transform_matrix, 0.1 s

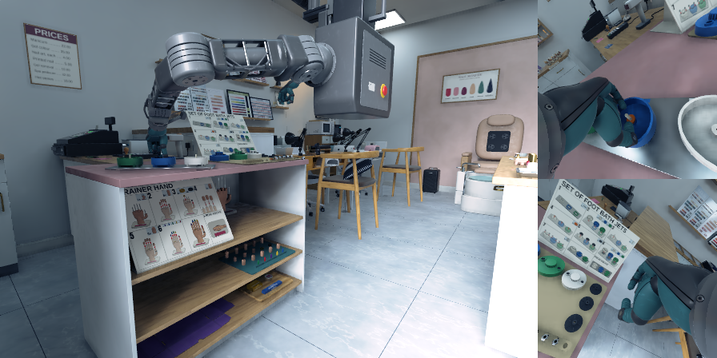R 544 -333 1102, 1 0 -100, 100 -1 1, 11, tips 17 29 107, 17 65 108, 7 44 74, -10 40 66. L 581 408 836, -1 -9 -100, -98 18 -1, 17, tips 16 -24 106, 17 -69 108, 7 -43 73, -10 -40 65. Base. Camera -438 948 916, 65 -75 -15, -76 -65 0
right matrix: 0.008 1.000 0.006 0.544 1.000 -0.008 0.000 -0.333 0.000 0.006 -1.000 1.102; gripper: 0.011; thumb: 0.017 0.029 0.107; index: 0.017 0.065 0.108; middle: 0.007 0.044 0.074; ring: -0.010 0.040 0.066
left matrix: -0.177 -0.984 -0.006 0.581 -0.980 0.177 -0.093 0.408 0.092 -0.011 -0.996 0.836; gripper: 0.017; thumb: 0.016 -0.024 0.106; index: 0.017 -0.069 0.108; middle: 0.007 -0.043 0.073; ring: -0.010 -0.040 0.065
base: 0.000 0.000 0.000

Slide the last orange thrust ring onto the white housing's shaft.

right thumb: 0.017 0.028 0.107; index: 0.018 0.065 0.108; middle: 0.007 0.044 0.073; ring: -0.010 0.040 0.065
left matrix: -0.177 -0.984 -0.006 0.581 -0.980 0.177 -0.093 0.408 0.092 -0.011 -0.996 0.844; index: 0.018 -0.069 0.108
